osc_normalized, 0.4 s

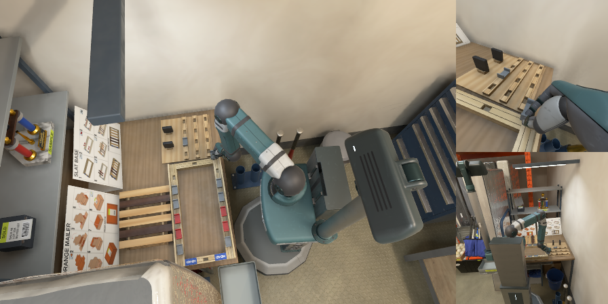R 360 -320 91, 44 17 -88, 2 -98 -18, 0, tips 15 37 124, 16 54 125, 6 44 68. Base. Camera 265 345 1640, 1 -41 -91, -100 5 -3

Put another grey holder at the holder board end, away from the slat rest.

[-0.107, 0.386, 0.000, 0.138, 0.010, -0.017, 1.00, -0.005, 0.010, -0.005, 0.000, -0.010, -0.006, 0.000, 0.000, 0.000, 0.000, 0.000, 0.000]
